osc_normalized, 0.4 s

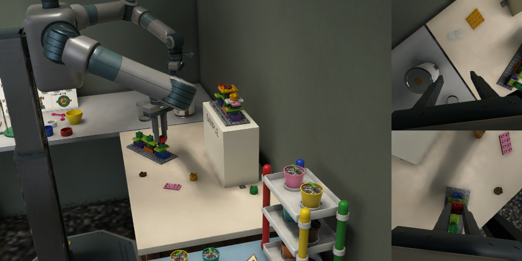R 416 -67 94, 0 0 -100, -89 -46 0, 31. L 580 249 178, 0 0 -100, -48 -88 0, 80. Base. Camera 109 -1808 911, 24 88 -41, 96 -28 -5

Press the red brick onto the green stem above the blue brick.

[-0.001, -0.001, -0.027, 0.000, 0.000, 0.000, 0.99, -0.002, 0.001, 0.001, 0.000, 0.000, 0.000, -0.24, 0.000, 0.000, 0.000]
